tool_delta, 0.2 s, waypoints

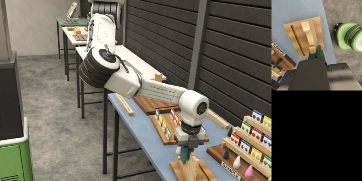R 215 588 788, 0 100 0, -98 0 -20, 8. Base. Camera 671, 2 38 92, 100 -5 0

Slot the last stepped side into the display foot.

R499499485500500499492 B500500500
